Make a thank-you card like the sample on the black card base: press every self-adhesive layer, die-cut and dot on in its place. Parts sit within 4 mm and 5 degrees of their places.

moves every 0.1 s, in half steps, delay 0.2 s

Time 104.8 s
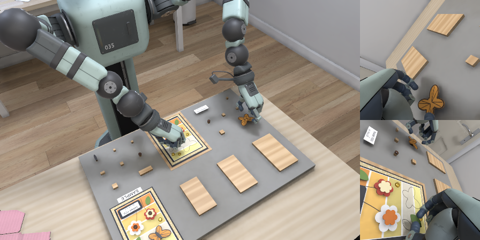C547 R490670380499600501599501486002t514527590i515548592m506536558r492535551e410576389 L551670407500600501447499585030t513490591i513431591m506464563r492466555e543579484

R496520499 L498518501
R496522499 L498520499
R496518499 L498518501t500498500i500502500
R498512501 L498510501t501495500i501505500
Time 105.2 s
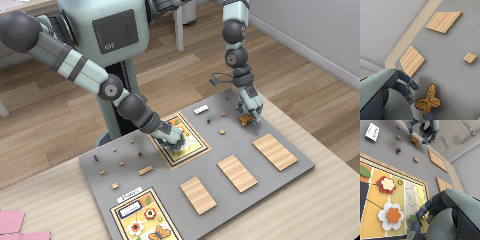C547 R490673380499600501599501486002t513527590i515548592m506536558r492535551e411578388 L551673407500600501448499585030t513490591i513431591m506464563r492466555e543581483

R498506501 L498506501
R498506501 Lt501496500i501505500
Lt499502500i500505500
R498508501 Li500505500
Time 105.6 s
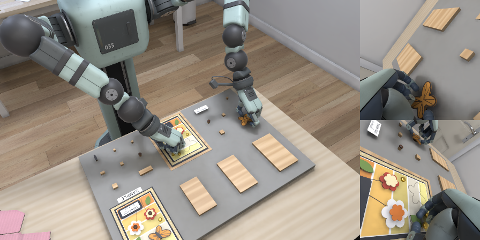C547 R490675380500600501599500486002t513527590i515548592m506536558r492535551e412580388 L550675407500600501448499585024t514486591i514436592m506464563r492466555e543582482

Rt501502499 Lt500499500i500501500m500500499
Rt500501500i500499500 Li500501499m500500498r500500498
R496508501t500500501i500501500 Lt500496500i500502499m500500497
Rt500499500 Lm500500497r500500497
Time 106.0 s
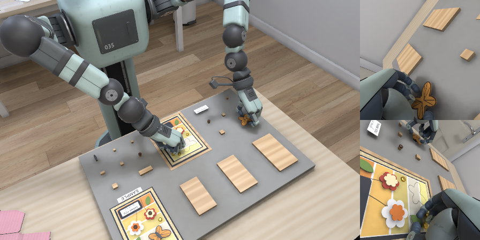C547 R490675380500600501599500486003t513527590i515547591m506536558r492535551e412580388 L550675407500600501448499585023t513486591i514438592m506464562r492466555e543582482

Ri500502500 Lm500500497
Rt500498501 Lt500498499
Rt499496501i499504501 Lr500499499
Rt499492501i498510501m500500501r500500501
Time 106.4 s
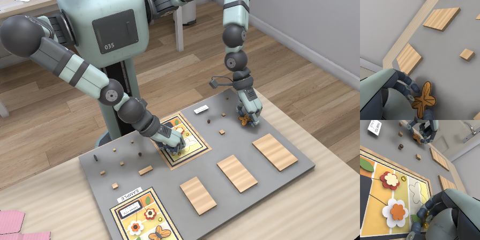C547 R490676380500600501599500486004t513526589i516549590m506536558r492535551e412580388 L550674407500600501448499585022t513485591i514438591m506463558r492466552e543582482

Rt500490501i498514502m500500503r500499503
Rt501490501i498514501m500500504
Rt501492502i498511502r500499503
Rt501497501i499505502m500500502
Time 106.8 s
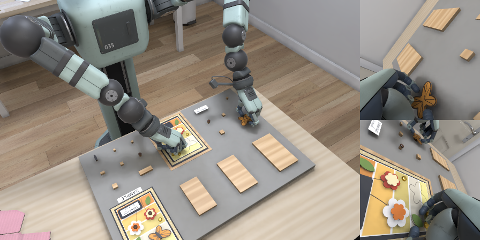C547 R490676380500600501599500486017t513517590i514558590m506536560r492534554e412580388 L550674407500600501448499585021t513485590i514438591m506463558r492465551e543582482

R496504501t501502501i500499502
Rt501503500
Rt500504500i500497501
Rt500501500i500498500 L500498500
R493504502t500501500i500497500m500500498r500501498 L498492499
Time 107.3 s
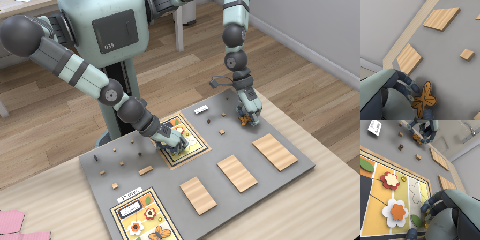C547 R490675380500600501599500486019t514517590i514561591m506536562r492534555e412580388 L550674407500600501448499585021t513485590i514438591m506463558r492465551e543582482

Rm500500497r500500498 L494478498500498500500t500499500i501504499m500500499
R494502500t500501500r500500497 L486466496500496500500t500498500i500503500
R496496501t500501500i500498500m500500498r500500498 L468470487500492500500
R496488501t500501500m500500498 L446482477500490500500
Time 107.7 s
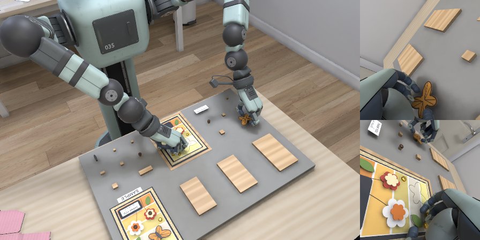C547 R490675380500600501599500486016t514519590i514559591m506536560r492534554e411580388 L550672407499600501447499585021t513484590i514439591m506463557r492465551e542579482

R494472500500494500500i500501501m500500503r500500503 L426492466500488500500
R488460499500488500500 L414498458500484500500
R469462498500484500500 L406502456500484500500
R448472494501480498500t500501500i500498500 L404504456500484500500
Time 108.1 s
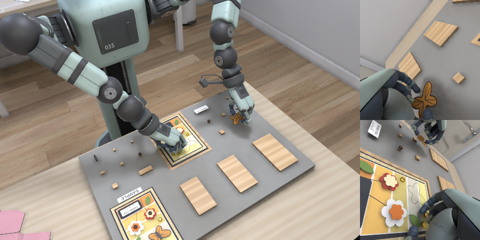C547 R489672380499600501599501489014t514520590i514558591m506536560r492534554e409577389 L539668401499600501440499580020t513484591i514439592m506463557r492465551e534576470

R422486489501474498500t501504500i501495500 L404504456500484500500e429510419
R402498486500470500500 L406502456500484500500e425516424
R392502486500468500500t500504500i500496500 L412502458500484500500
R390502487500468500500t500502500 L421502462498486499500
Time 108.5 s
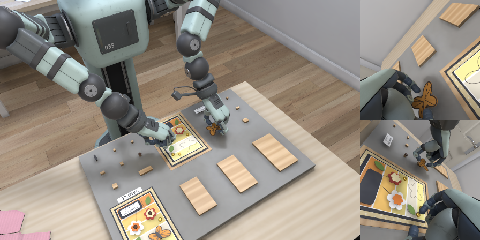C547 R476667378500600501600500505011t514522590i515556592m506536562r492534555e395574388 L519669391499600501431499572020t513484591i514439592m506463557r492465551e519576454

R390502487499466502500t500502500 L439502473498490499500
R392500488499466502500t500499500i500498499 L461500483500492500500
R397500489499468502500t500500499i500497499m500500498r500500498e438506508 L483500493500496500500
R406500489500470500500t500501500i500500501m500500501r500500501e448508507
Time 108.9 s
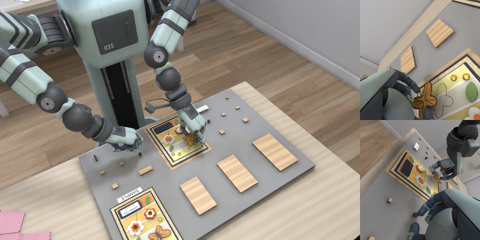C547 R453668374500600501596500528007t514525590i515553592m506536562r492534555e379574389 L504669384500600501424500566020t513484591i514439592m506463557r492465551e506579445

R428502491502478501500i500499500m499500500r499500500 L501498502
R452500493499484502500i500501501m500500501r500500501
R476500498499492502500i500501500
hold
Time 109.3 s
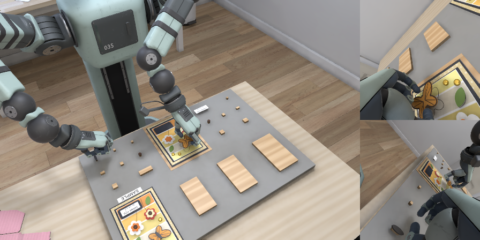C547 R435668371500600501589499546005t514526590i515552592m505536562r491534555e370574391 L502669383500600501424499565020t513484591i514439592m506463557r492465551e505579445

hold
hold
R498510506 L501510502
R498522508 L501520502
R498526508 L501522504
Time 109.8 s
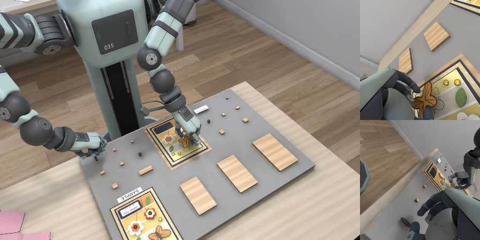C547 R433668371500600501588500548006t514526590i515553592m506536562r492534555e370574391 L503669383500600501424499565020t513484591i514439592m506463557r492465551e505579444

R499520504498500499500t500501500i500498500 L501518504m500500501
R499512504t500504500i500495500 L499512504
R499506504 L499508502
Ri501495500
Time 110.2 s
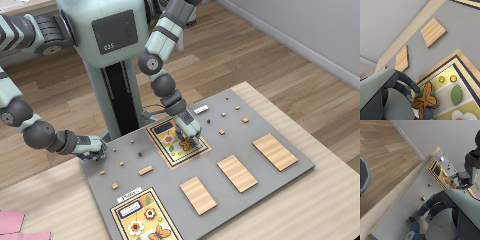C547 R432673372500600501588500548005t514527590i515552592m506536562r492534555e371576389 L503674383500600501424499565020t513484591i514439592m506464557r492465551e505582443

Rt500503501i501495500 L501506502
R502498501t500503500i501495499
Rt500501500i500499500 L501506502
Rt500500498i500498498m500500499r500500499 Lt500501500i500500499m500500501r500501501
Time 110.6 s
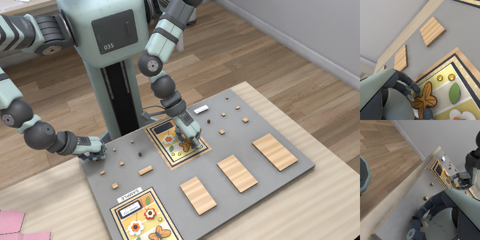C547 R432674372500600501588500548000t514530591i516546592m506536562r492534555e371576389 L503674383500600500424500565020t513484590i514439592m506463558r492465551e505582443

Rm500500498r500500498 L499506502t499504501i499495500m500500503r500501503
Rt500502499i500496498 Lt500507501i499492500m500500504r500501504
Ri500497499m500500498r500500498 Lt500507501i499491500
Rm500500498 Lt499506500i499493500
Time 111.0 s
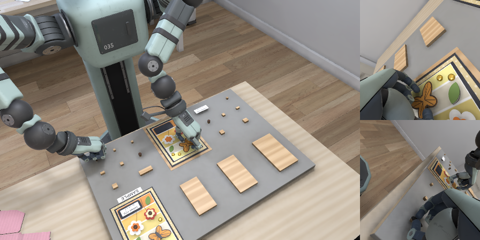C547 R432674372500600501588500548000t514530590i516545591m506536561r492534554e371576389 L503675383500600501424500565022t513485590i514437591m506464560r492466553e505582443

Lt499506500i499495500
Rr500501499 Lt500505500i500499500
Li500501500
L498506506t501504500
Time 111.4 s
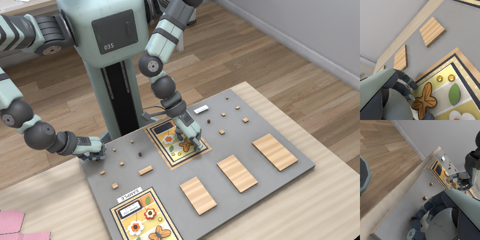C547 R432673372500600501588500548000t514530590i516545592m506536559r492534553e371576389 L503674383500600501424500565032t512490591i513429591m506464562r492466555e505582443

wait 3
R501496502 L498504506
R501490502 L498502506
R507476504500498500500 L498498506
R517464505500496500500 L498492506t501501499
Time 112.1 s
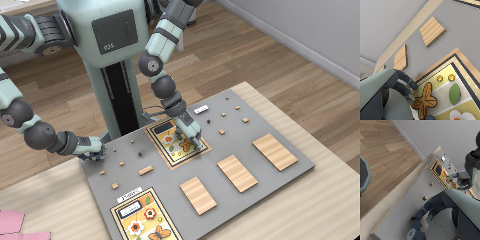C547 R432673372500600501588500548000t514530591i516545592m506536559r492535552e371576389 L503674383500600501424499565033t512493591i513430591m506464562r492466555e505582443

R541470511500492500500 L501476504498504499500
R561484512500492500500i500499500 L504464507498508499500t500498499
R549496511500494500500 L506474508500508500500
Lt500498500
